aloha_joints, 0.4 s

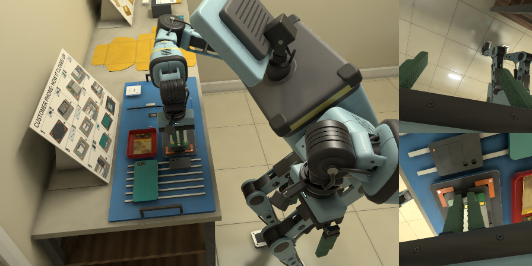R joints 142 27 -99 113 -76 83 5, 438 -73 873, 0 0 -100, 98 -18 0, 8. L joints 70 125 -5 122 133 -101 24, 279 425 1067, 0 0 -100, 0 -100 0, 110. Torso joints 289. Base. Camera 557 736 1662, -17 -72 -68, -96 27 -4
[1.218, 2.183, -0.082, 2.134, 2.329, -1.764, 0.416, 1.00, 2.480, 0.464, -1.736, 1.978, -1.322, 1.443, 0.084, 0.07, 0.289, 0.000, 0.000, 0.000]

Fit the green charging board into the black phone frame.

[1.218, 2.183, -0.081, 2.134, 2.329, -1.764, 0.416, 1.00, 2.453, 0.497, -1.731, 1.993, -1.335, 1.404, 0.069, 0.00, 0.289, 0.000, 0.000, 0.000]
